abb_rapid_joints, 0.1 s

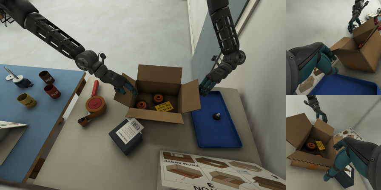R joints -12 48 -57 103 -10 -4 28, 230 -105 960, 14 22 -97, 54 80 26, 96, tips 15 -12 123, 23 106 124, 6 106 125, -10 40 66. L joints -24 17 9 69 -69 67 53, 269 274 936, 32 -47 -82, -46 68 -57, 29, tips 15 -25 125, 21 -69 125, 4 -69 125, -12 -70 121. Torso joints 704. Base. Camera 636 -54 1482, -58 5 -81, 14 99 -4
T_ROB_R: MoveAbsJ [-11.9,47.6,-56.6,102.5,-9.9,-4.5,27.6], vmax, fine, tool0;
T_ROB_R: g_MoveTo 96.0;
T_ROB_R: Set_thumb [15.0,-12.4,122.9];
T_ROB_R: Set_index [23.3,105.6,124.3];
T_ROB_R: Set_middle [5.9,106.3,125.3];
T_ROB_R: Set_ring [-10.3,40.3,66.2];
T_ROB_L: MoveAbsJ [-24.5,17.5,9.4,69.2,-68.6,67.4,52.8], vmax, fine, tool0;
T_ROB_L: g_MoveTo 29.4;
T_ROB_L: Set_thumb [14.5,-24.5,124.5];
T_ROB_L: Set_index [20.9,-68.8,125.1];
T_ROB_L: Set_middle [3.9,-69.0,125.3];
T_ROB_L: Set_ring [-12.1,-70.2,121.4];
Set_torso [704.3];
Set_base [0.0,0.0,0.0];

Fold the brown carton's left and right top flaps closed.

T_ROB_R: MoveAbsJ [-9.5,47.9,-58.9,107.3,-8.7,-9.9,27.6], vmax, fine, tool0;
T_ROB_R: Set_thumb [14.9,-12.0,123.1];
T_ROB_R: Set_index [22.6,105.7,124.2];
T_ROB_R: Set_middle [5.5,106.3,125.3];
T_ROB_R: Set_ring [-10.3,40.3,66.1];
T_ROB_L: MoveAbsJ [-29.9,16.8,8.9,79.3,-69.5,63.9,57.0], vmax, fine, tool0;
T_ROB_L: g_MoveTo 29.8;
T_ROB_L: Set_thumb [14.6,-24.2,124.6];
T_ROB_L: Set_index [20.9,-68.9,125.5];
T_ROB_L: Set_middle [4.0,-69.4,125.3];
Set_base [0.0,-0.1,0.0];
